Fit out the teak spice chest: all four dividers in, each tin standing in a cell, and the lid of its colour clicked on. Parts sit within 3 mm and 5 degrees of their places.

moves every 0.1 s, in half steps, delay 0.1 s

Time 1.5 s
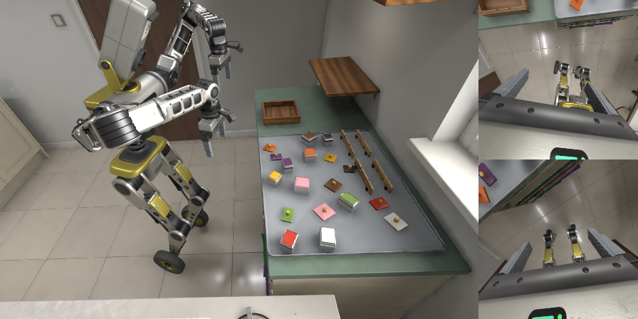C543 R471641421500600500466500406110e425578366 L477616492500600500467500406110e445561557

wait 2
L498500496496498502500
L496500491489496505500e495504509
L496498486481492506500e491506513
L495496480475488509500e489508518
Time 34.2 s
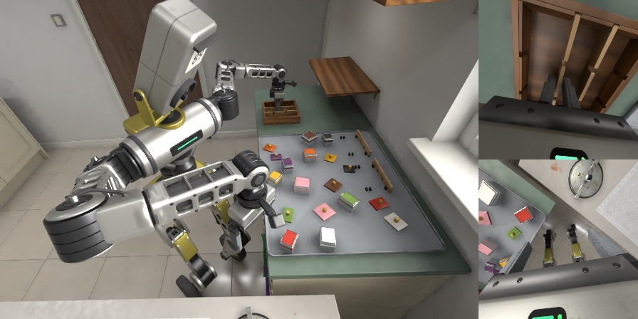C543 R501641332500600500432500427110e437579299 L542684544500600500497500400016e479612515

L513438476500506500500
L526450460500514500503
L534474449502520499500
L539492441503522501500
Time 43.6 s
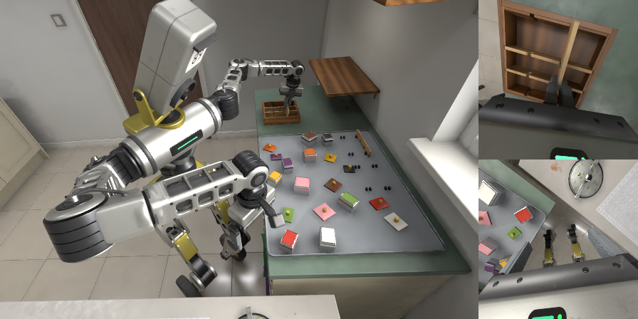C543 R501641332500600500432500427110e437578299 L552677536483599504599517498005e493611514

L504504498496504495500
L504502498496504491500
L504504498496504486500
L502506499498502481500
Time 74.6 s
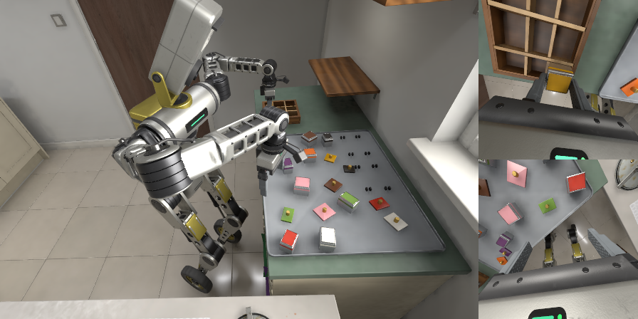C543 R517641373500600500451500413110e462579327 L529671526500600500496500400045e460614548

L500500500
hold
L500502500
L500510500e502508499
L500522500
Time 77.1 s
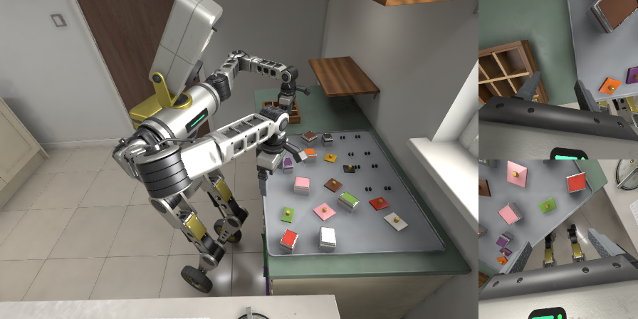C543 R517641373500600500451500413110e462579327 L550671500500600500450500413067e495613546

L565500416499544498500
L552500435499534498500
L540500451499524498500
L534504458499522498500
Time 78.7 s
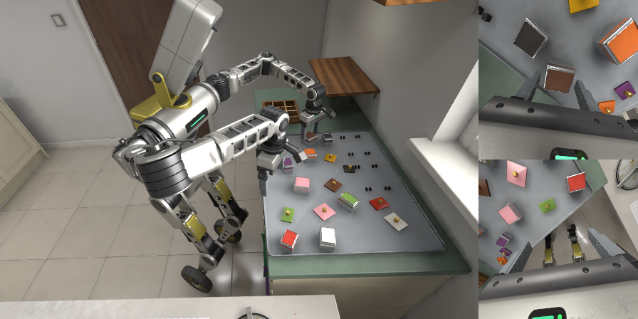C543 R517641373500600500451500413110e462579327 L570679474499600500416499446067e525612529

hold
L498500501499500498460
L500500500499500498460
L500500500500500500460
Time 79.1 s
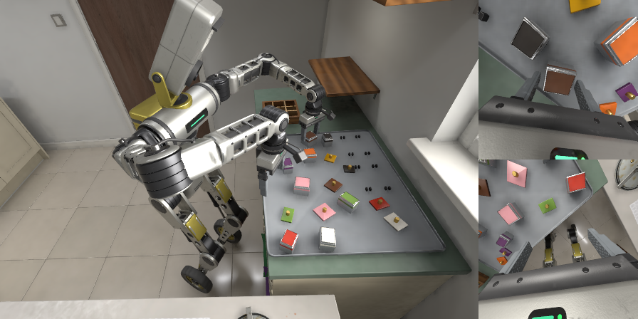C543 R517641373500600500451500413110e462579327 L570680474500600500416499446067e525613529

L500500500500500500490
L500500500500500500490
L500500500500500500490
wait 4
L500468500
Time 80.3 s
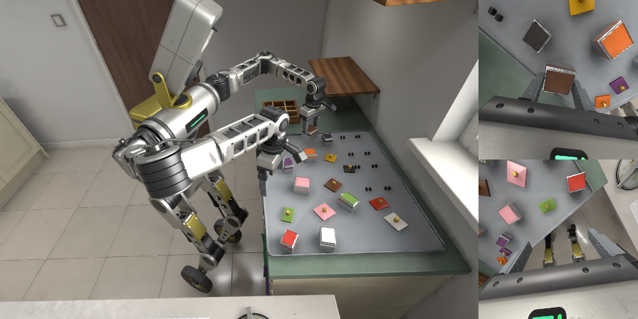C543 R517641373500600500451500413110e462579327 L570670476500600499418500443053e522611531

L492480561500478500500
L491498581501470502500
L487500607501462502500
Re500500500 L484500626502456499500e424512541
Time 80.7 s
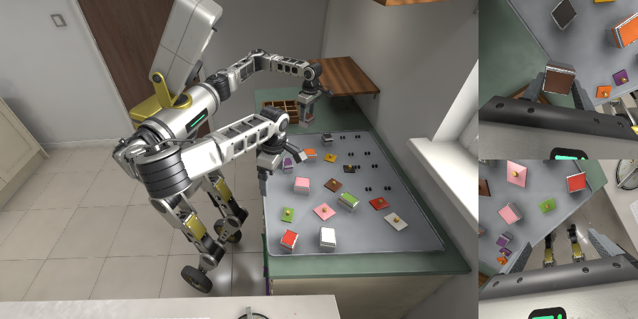C543 R517641373500600500451500413110e462579327 L568663490500600499429500430053e513611537

L482500635502452499500e424516536
L481500638500450500500e429518528
L483500637500450500500e437512522
L483500624500456500500
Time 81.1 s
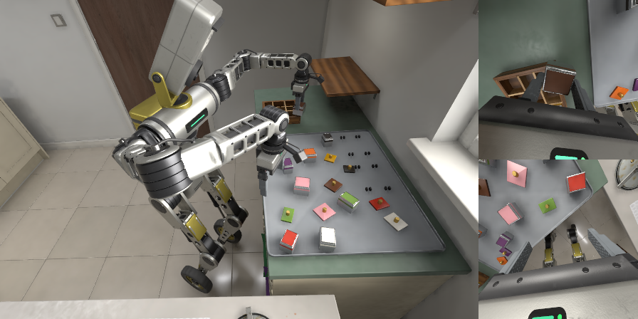C543 R517641373500600500451500413110e462579327 L565663519500600500457500410053e497614545

L486500610503462501500
L490500586503470501500
L492504565502476499500
L493516553502480499500
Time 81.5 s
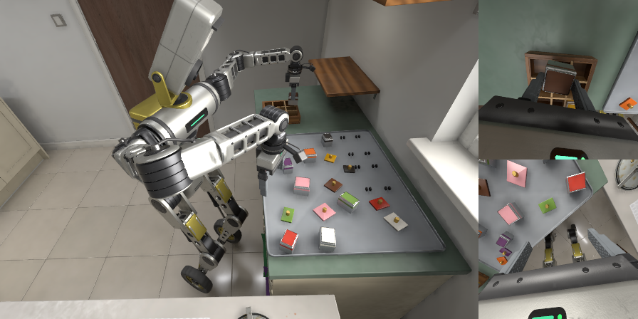C543 R517641373500600500451500413110e462579327 L561663542500600500484500401053e490614547

L494526545500484500500
L496520526500492500500
L500508509
hold
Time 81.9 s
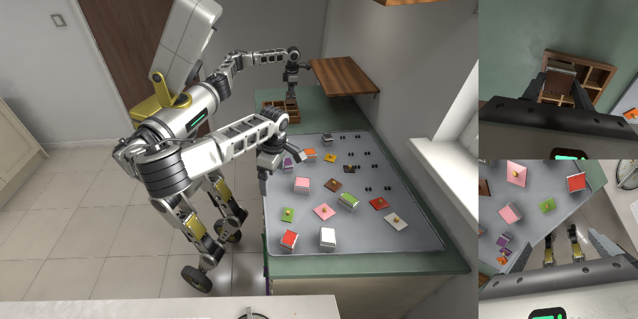C543 R517641373500600500451500413110e462579327 L560667551500600500496500400053e488615548

L501498497500500500500
hold
L500500500
L500506500
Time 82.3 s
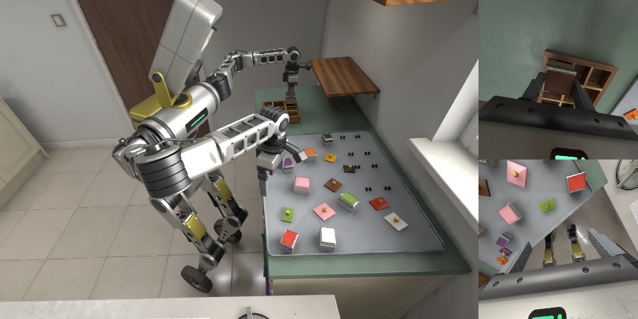C543 R517641373500600500451500413110e462578327 L560667551500600500496500400053e488614548

L499512498
L499516498
L499516498
L500510500
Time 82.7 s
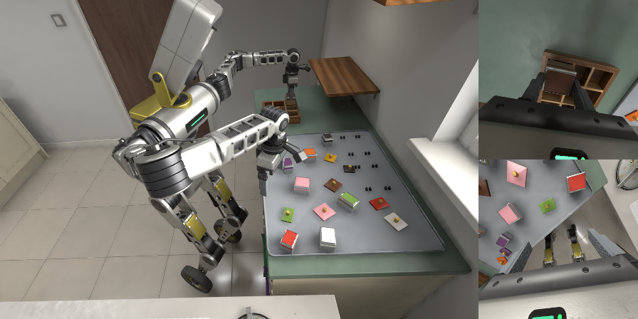C543 R517641373500600500451500413110e462579327 L560670551500600500496500400053e488615548

L498504501
hold
hold
L502510499
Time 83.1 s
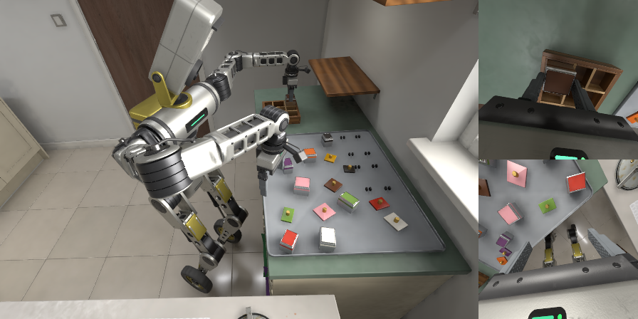C543 R517641373500600500451500413110e462579327 L560671551500600500496500400053e488615548

L502524499
L500530500
L498528501
L500520500
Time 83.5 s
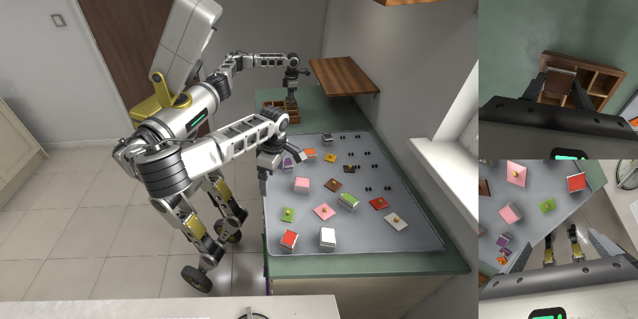C543 R517641373500600500451500413110e462579327 L560675551500600500496500400053e488615548

L502512499e502508499
L500506500
hold
hold
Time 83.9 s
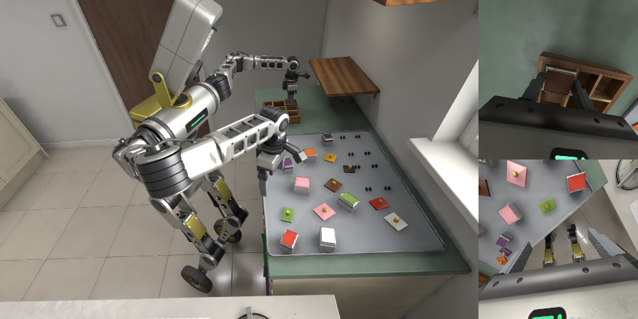C543 R517641373500600500451500413110e462579327 L560679551500600500496500400053e488616548

hold
L500500500500500500514
L500500500500500500505
hold
hold
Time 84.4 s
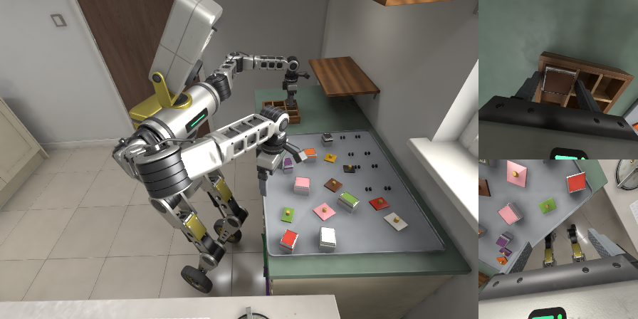C543 R517641373500600500451500413110e462579327 L560679551500600500496500400058e488616548

L499484498
L500456496
L500448485
L500466467
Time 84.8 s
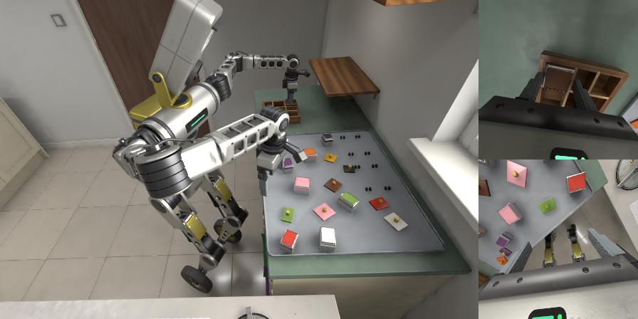C543 R517641373500600500451500413110e462579327 L560675551500600500496500400058e488615548

L502488437500498500500
L504498406
L506500381498498501500e524502494
L505500366499496503500e542498490
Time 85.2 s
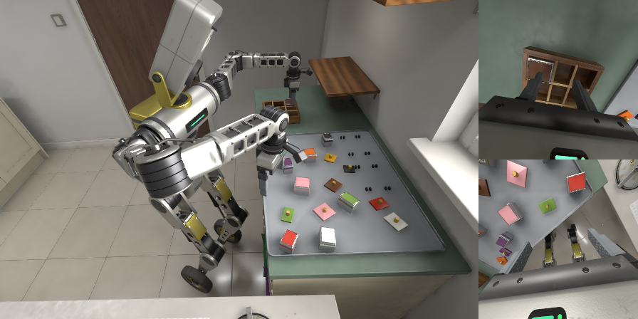C543 R517641373500600500451500413110e462579327 L560670538501600500497500400058e489614548

L507500359e553494485
L503502356500498500500
L505500355499496498500
L505502355
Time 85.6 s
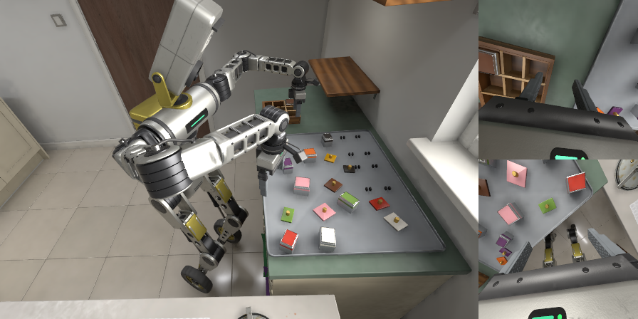C543 R517641373500600500451500413110e462579327 L562670508500600501499501400058e499613544

L506502357498496501500
L506500357
L504500362498498501500
L503500371e579484423
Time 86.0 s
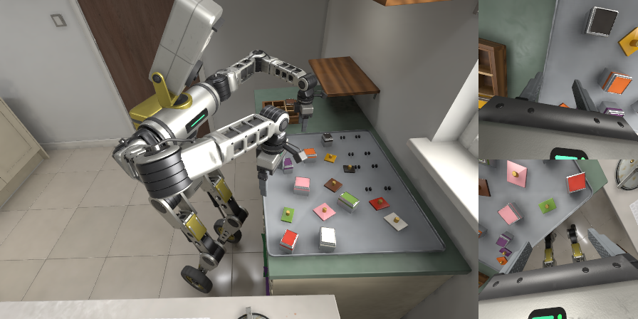C543 R517641373500600500451500413110e462579327 L563670478500600501501501400058e518611534

L504500393499496498500e565484429
L503500420e545488445
L502504437
L503504439498500501500
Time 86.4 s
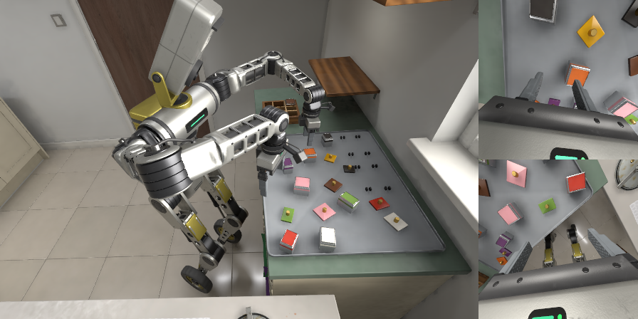C543 R517641373500600500451500413110e462579327 L564671454500600501503501400058e533608519

L502506451
hold
L500502496
hold
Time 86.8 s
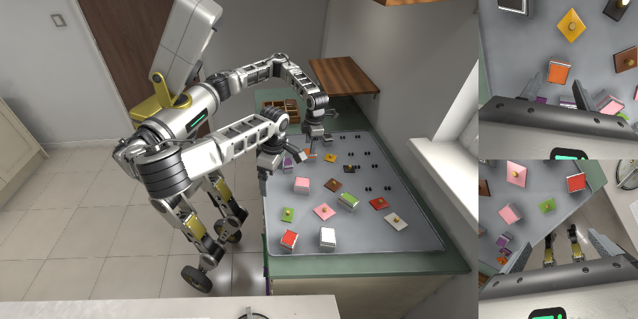C543 R517641373500600500451500413110e462579327 L564672445500600500503500400058e538608511

L500500500
L501510502
L501528502
L501540502
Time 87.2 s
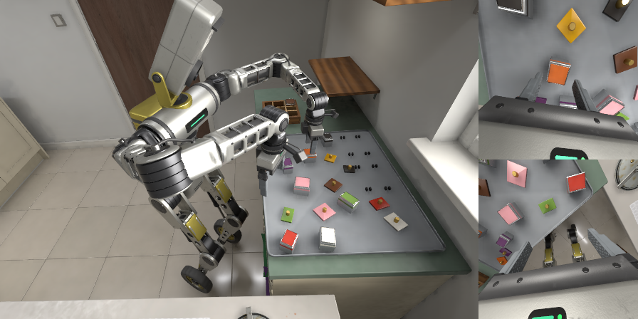C543 R517641373500600500451500413110e462579327 L564672445500600500503500400058e538608512

L501540502
L500528500499500498500
L500512500
L500502500
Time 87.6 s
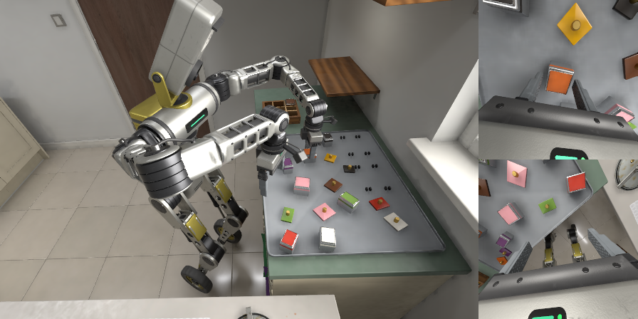C543 R517641373500600500451500413110e462579327 L564680445500600500503500400058e538611511

hold
L500500500500500500460
L500500500500500500460
L500500500500500500460
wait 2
L500500500500500500460
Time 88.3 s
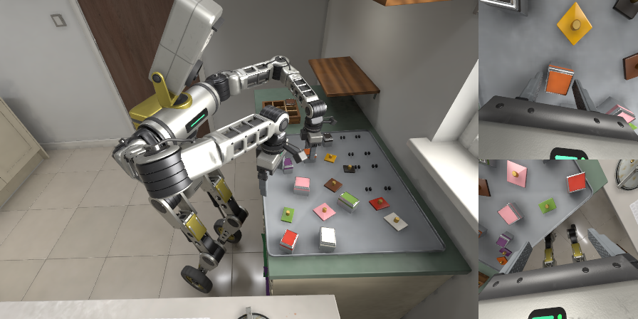C543 R517641373500600500451500413110e462579327 L564680445500600500503500400051e538611511

L500500500500500500490
L500500500500500500490
L500500500500500500490
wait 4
L501468502
L501436506
L498420525
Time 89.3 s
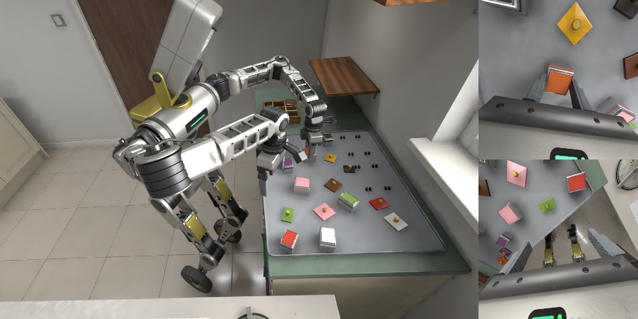C543 R517641373500600500451500413110e462579327 L564680445500600500503500400045e538611512

L495426548
L496452559501502502500
L497482561
L496498583500502500500
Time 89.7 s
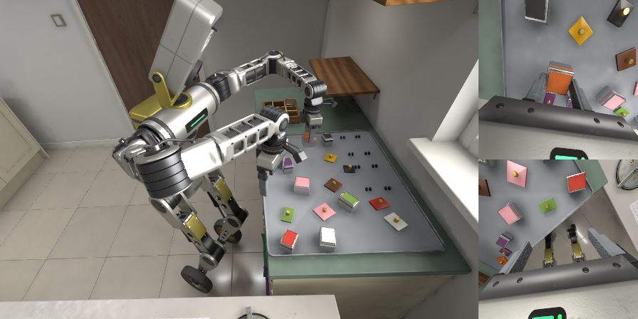C543 R517641373500600500451500413110e462579327 L564664454500600500503500400045e533607519

L494500613500504500500
L491500631
L490500638500504500500
L492500642503504501500
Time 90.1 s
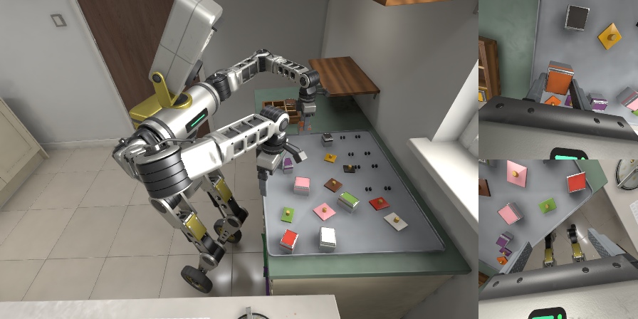C543 R517641373500600500451500413110e462579327 L562663476500600499501499400045e519610534

Re500500500 L492500642503504501500e411522547
L492500629
L493500611500502500500
L495500590
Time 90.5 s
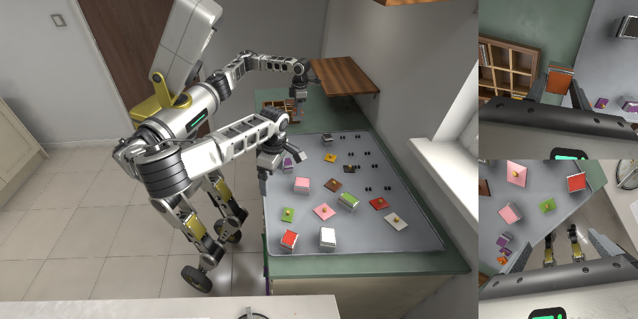C543 R517641373500600500451500413110e462579327 L560663505500600499498499400045e499614544

L496504570502502499500
L499516555
L499524547502502499500
L497518528
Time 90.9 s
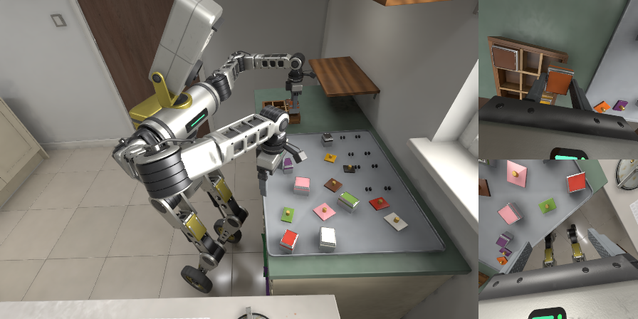C543 R517641373500600500451500413110e462579327 L559665522500600500497500400045e492615547

L498508510
L500500500
hold
L502500499
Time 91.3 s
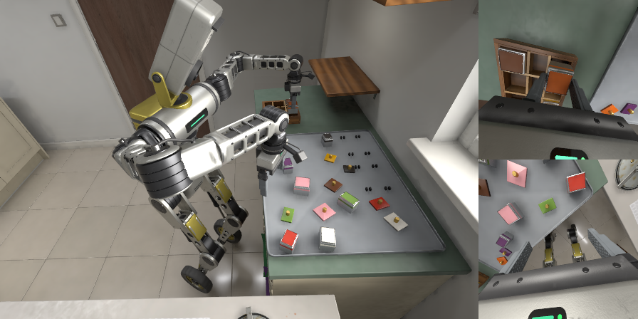C543 R517641373500600500451500413110e462579327 L559667525500600500496500400045e490615547

L501506497498500501500
L500512496
L499518498
L500518500e502504499
